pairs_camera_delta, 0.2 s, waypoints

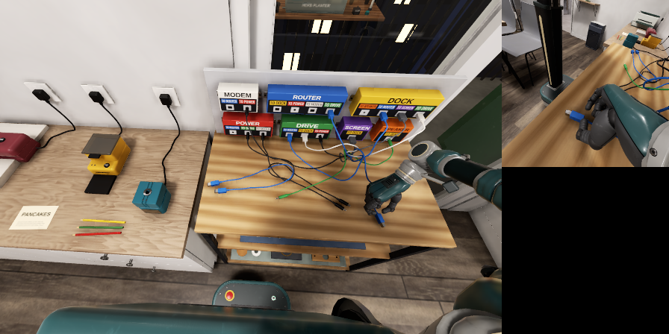R 415 154 669, 6 83 55, -99 12 -7, 9, tips 17 30 106, 18 65 108, 6 43 74, -10 40 66, -22 39 60. Base. Head 3 57. Camera 664, 0 -54 -84

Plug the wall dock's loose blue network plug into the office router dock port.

position x=+0 y=-1 z=+0 rotation rx=+0.0 ry=+0.1 rz=+0.0 grip=+1 thumb thumb_x=+0 thumb_y=+0 thumb_z=+0 index index_x=+0 index_y=+0 index_z=+0 middle middle_x=+0 middle_y=+0 middle_z=+1 ring ring_x=+0 ring_y=+0 ring_z=+0 little little_x=+0 little_y=+0 little_z=+0 | base forward=+0 left=+0 turn_left=+0.0 | head pan=-0.1 tilt=+0.0
